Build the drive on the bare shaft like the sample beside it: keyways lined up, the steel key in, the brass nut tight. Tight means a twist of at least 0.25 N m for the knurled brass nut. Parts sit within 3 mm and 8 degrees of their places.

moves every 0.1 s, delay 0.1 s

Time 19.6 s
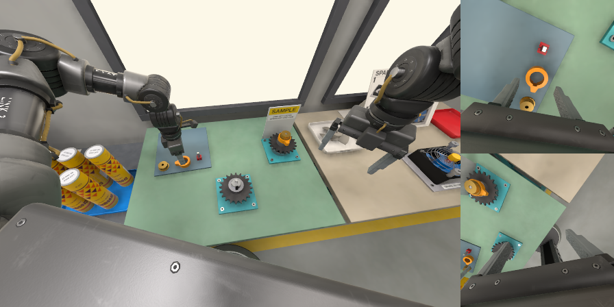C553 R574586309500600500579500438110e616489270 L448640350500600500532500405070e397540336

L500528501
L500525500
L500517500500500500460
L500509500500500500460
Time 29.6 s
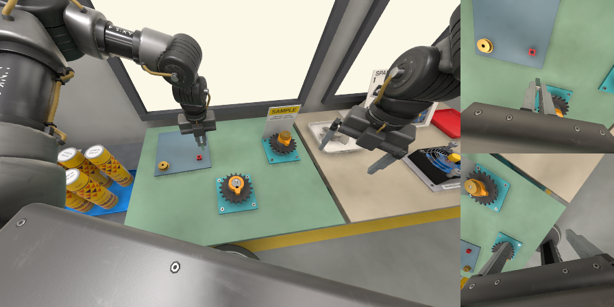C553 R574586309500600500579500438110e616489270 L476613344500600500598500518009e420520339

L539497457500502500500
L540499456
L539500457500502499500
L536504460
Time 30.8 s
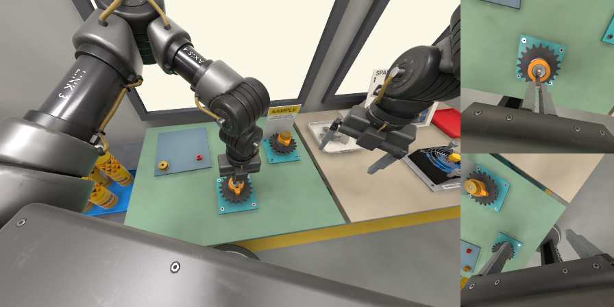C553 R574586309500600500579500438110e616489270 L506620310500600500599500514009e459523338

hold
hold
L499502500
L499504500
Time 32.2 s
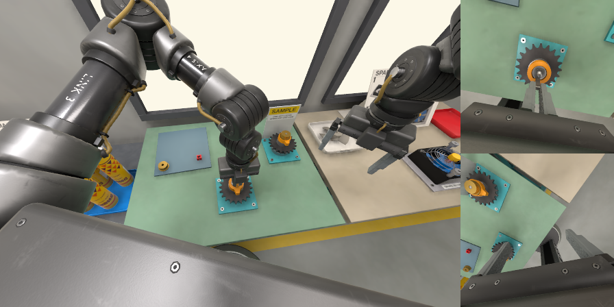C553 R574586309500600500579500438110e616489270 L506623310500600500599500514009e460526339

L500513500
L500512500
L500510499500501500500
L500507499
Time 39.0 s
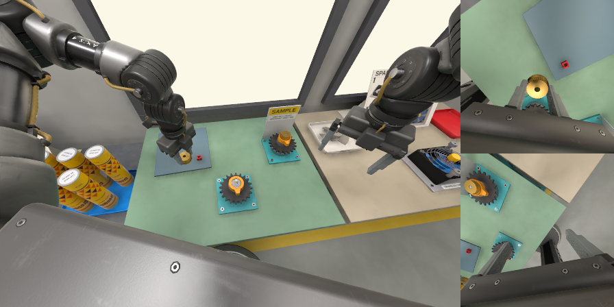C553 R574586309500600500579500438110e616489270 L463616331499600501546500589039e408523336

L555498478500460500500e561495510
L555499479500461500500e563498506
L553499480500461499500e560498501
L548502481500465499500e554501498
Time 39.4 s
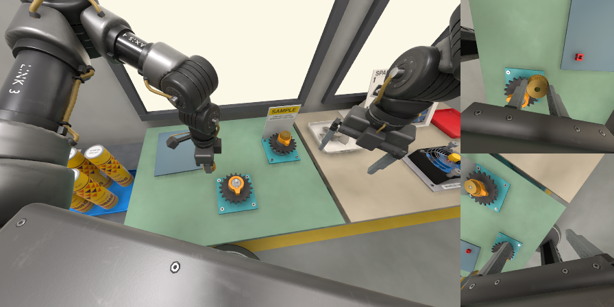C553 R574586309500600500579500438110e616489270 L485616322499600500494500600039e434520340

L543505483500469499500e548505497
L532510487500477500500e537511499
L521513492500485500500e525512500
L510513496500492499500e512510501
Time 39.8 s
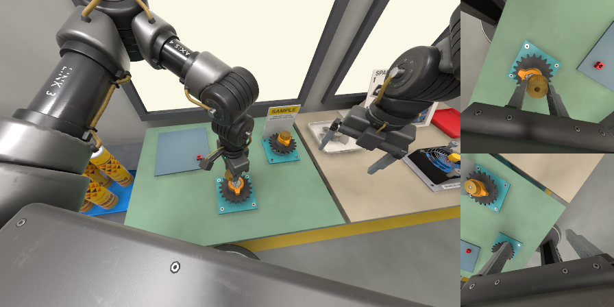C553 R574586309500600500579500438110e616489270 L501617316500600500455500589039e453522340

L503511499
L500506500500499500500
L500503500
hold
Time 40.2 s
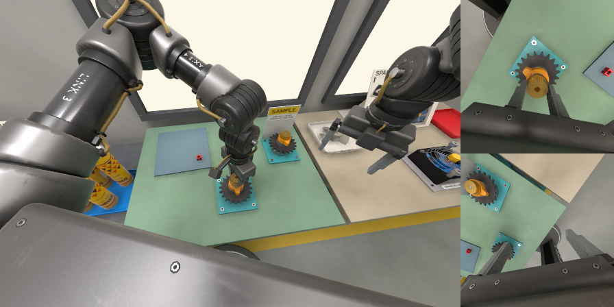C553 R574586309500600500579500438110e616489270 L505623314500600500446500584039e457526340

hold
hold
hold
L499502500
L499505501
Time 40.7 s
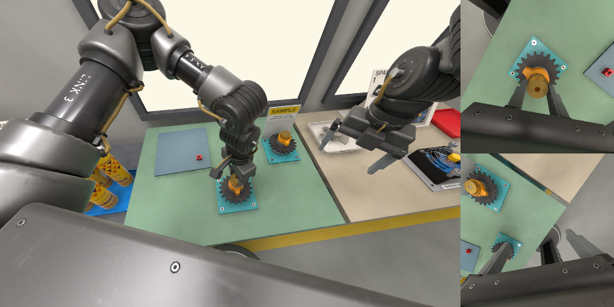C553 R574586309500600500579500438110e616489270 L505623314500600500446500584039e457526340

L500506501
L500505500
hold
hold
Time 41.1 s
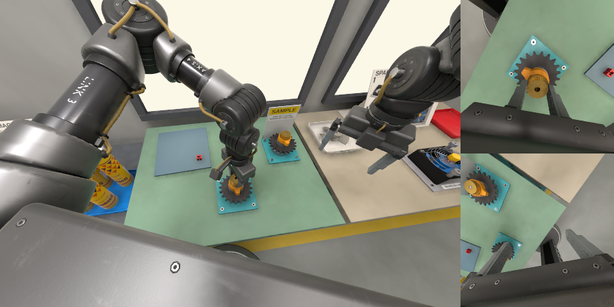C553 R574586309500600500579500438110e616489270 L505625315500600500446500584039e458528340

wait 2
L500501500
L500503500
L500504499500504500500
L500503499500511500500
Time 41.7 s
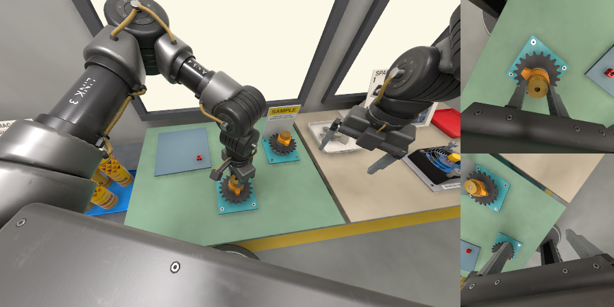C553 R574586309500600500579500438110e616489270 L505626315500600500446500584039e458529341

L500501499500530500500
L500500499500549500500e501496499
L500500499500560500500
L500500499500562500500
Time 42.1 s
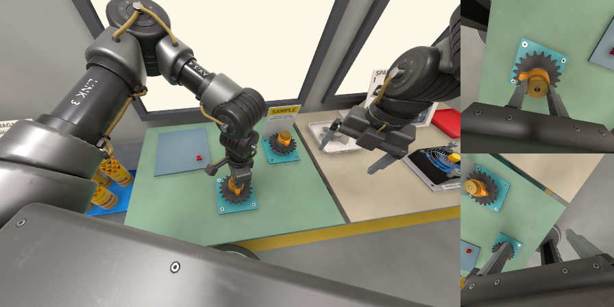C553 R574586309500600500579500438110e616489270 L505627315500600500482500598039e458529340

L499500499500562500500e501494498
L499500500500562500500
L500500500500563500500
L500500500500563500500e502494498
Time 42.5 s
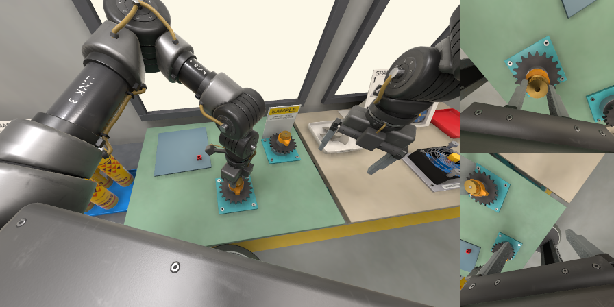C553 R574586309500600500579500438110e616489270 L505627314500600500563500577039e459527340

L500500500500563500500
L500500500500563501500
L500500500500563501500
L500500500500563500500e503494497
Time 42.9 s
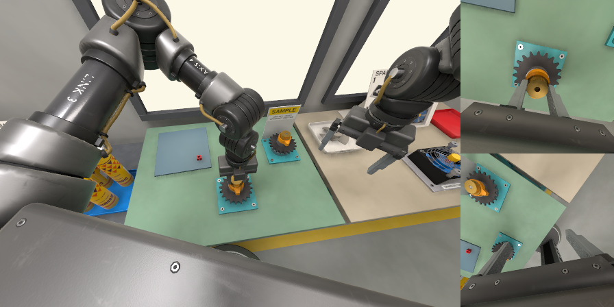C553 R574586309500600500579500438110e616489270 L505627315500600500600500501039e459525339

L500499500500563500500
L500500500500563500500
L500500500500563500500e503494497
L500500500500563500500
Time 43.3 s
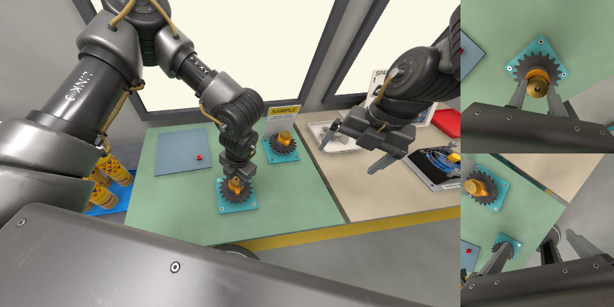C553 R574586309500600500579500438110e616489270 L505627315500600500565500424039e460523339

L501500500500563500500
L501500500500562500500
L501500500500562500500e505493496
L501500499500563500500
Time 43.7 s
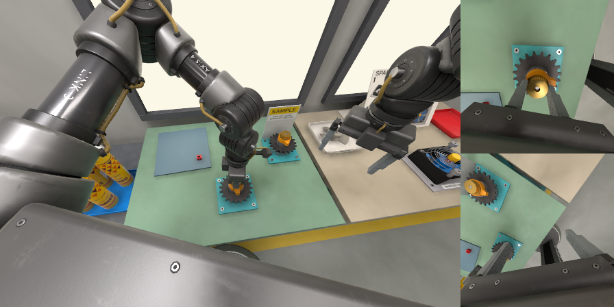C553 R574586309500600500579500438110e616489270 L505627315500600500484500401039e461521338

L501500499500563500500
L501500499500563500500
L500500499500563500500e504494497
L500500499500563500500
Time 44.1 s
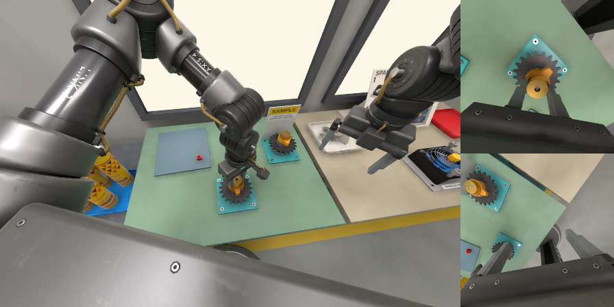C553 R574586309500600500579500438110e616489270 L505627315500600500414500450039e462519336

L500500499500563500500
L500500499500559500500e503495497
L500499499500538500500
L500499499500516500500
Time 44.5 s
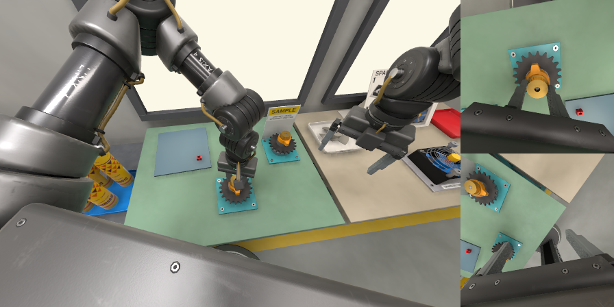C553 R574586309500600500579500438110e616489270 L505627315500600500405500533039e464517335

hold
hold
L500500499500500500510
L500500499500500500509
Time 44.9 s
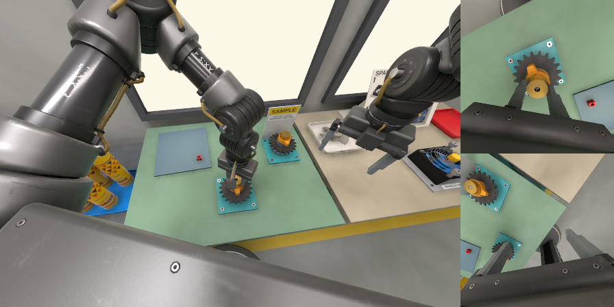C553 R574586309500600500579500438110e616489270 L505627315500600500411500546039e464516335

hold
hold
L500500500500496500510
L499500500500475500500
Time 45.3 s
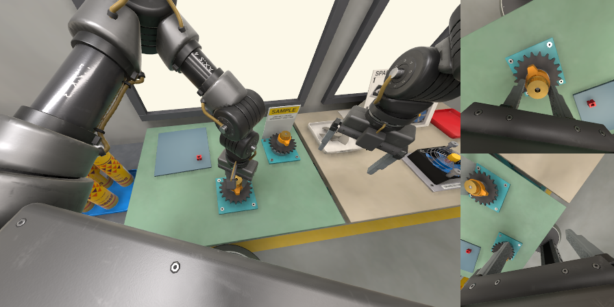C553 R574586309500600500579500438110e616489271 L505627315500600500411500546048e464516335

L499500500500453500500
L500500500500440500500e498504502
L500500500500437500500
L500500500500437500500
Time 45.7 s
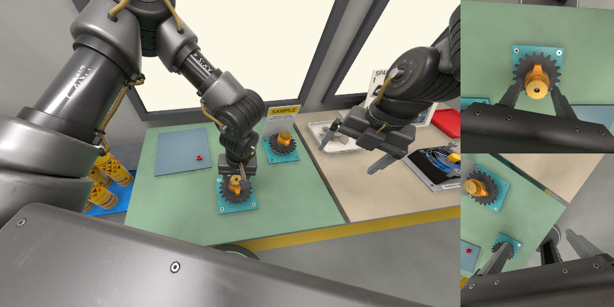C553 R574586309500600500579500438110e616489270 L505628314500600500400500494058e463518336

L500500500500437500500
L500500500500436500500e498504502
L500500500501437500500
L500499500501437500500
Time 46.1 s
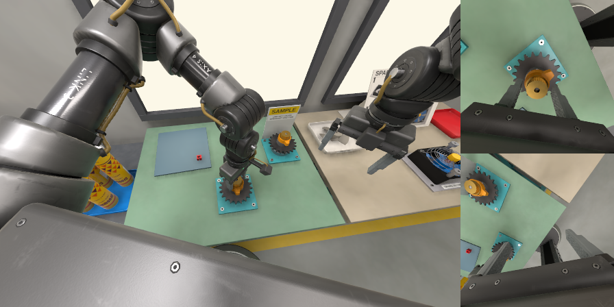C553 R574586309500600500579500438110e616489270 L505627314500600499442499418058e462520337

L500499499500437500500
L500500500500437500500e497504502
L500501500500436500500
L500500500500437500500
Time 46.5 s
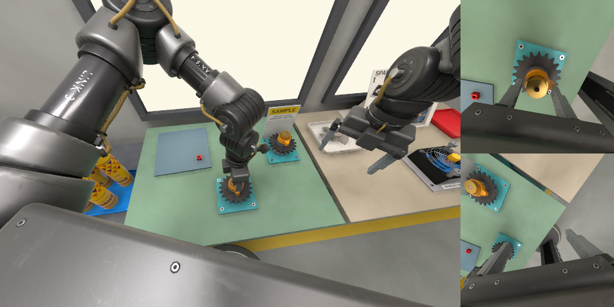C553 R574586309500600500579500438110e616489270 L505627315500600500515500401058e461522338

L500500500500437500500e498504502
L500500500500436500500
L500500500500436500500
L500500500500437500500
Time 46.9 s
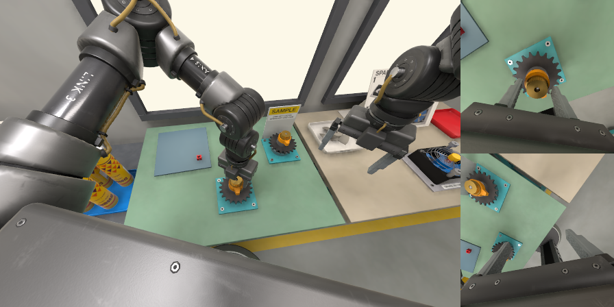C553 R574586309500600500579500438110e616489270 L505627315500600500592500460058e460524339

L499500500500437500500e499504501
L500500500500437500500
L500499500500437501500
L500500500500437501500e500504501
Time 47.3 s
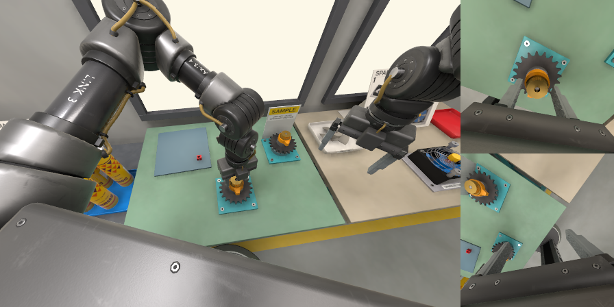C553 R574586309500600500579500438110e616489270 L505627315501600500589500545058e459526340

L500500499500436500500
L500500499501436500500
L500500500500436500500e498504502
L500500500500436500500
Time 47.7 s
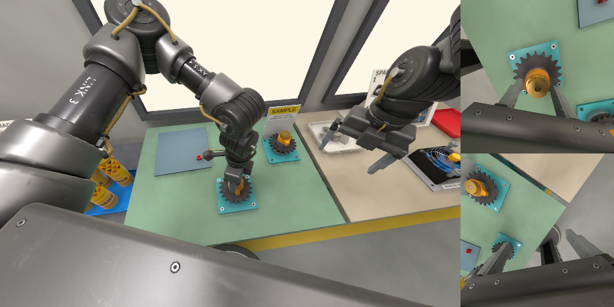C553 R574586309500600500579500438110e616489270 L505627314500600500522500598058e458528340

L500500500500442500460
L500500500500465500460
L500500500500494500460
L499500500500527500460
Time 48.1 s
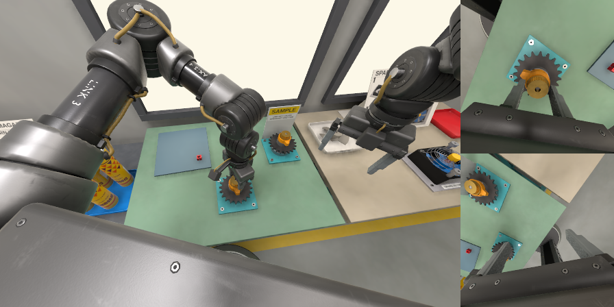C553 R574586309500600500579500438110e616489270 L505627315500600500450500587041e458530341

L500500499500550500500e502494498
L500500499500560500500
L500500499500563500500
L500500499500563500500e502494498
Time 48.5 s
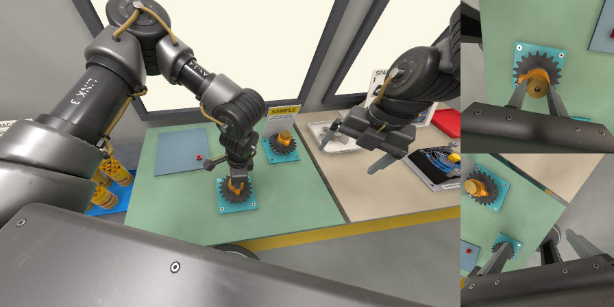C553 R574586309500600500579500438110e616489270 L505627315500600500503500600039e458529340

L500500500500563500500
L500500500500562500500
L500500500500563500500e502494498
L500500500500563500500
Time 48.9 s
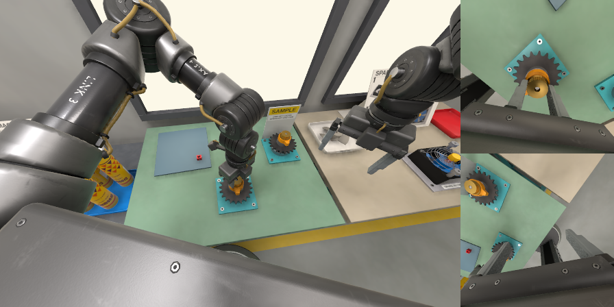C553 R574586309500600500579500438110e616489270 L505627315500600500579500562039e459527340

L500500500500563500500
L500500500500562500500
L500500500500562500500e503494497
L500500500500563500500
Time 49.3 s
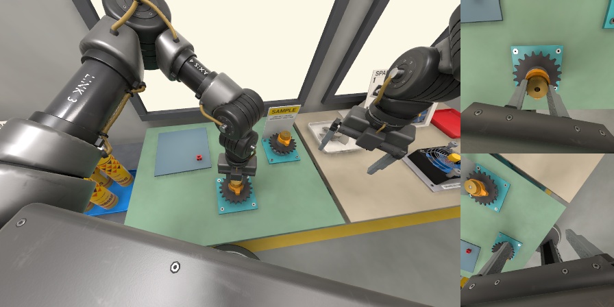C553 R574586309500600500579500438110e616489270 L505628315500600500598499479039e459525339

L500500500500563500500
L500500500500563500500e504494497
L500500500500562500500
L500500500500563500500
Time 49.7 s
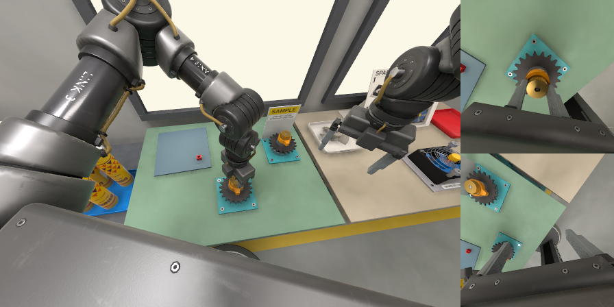C553 R574586309500600500579500438110e616489270 L505627315500600500556499417039e460523338

L501500500500563500500
L501500500500563500500e505494496
L501500499500563500500
L500500499500563500500
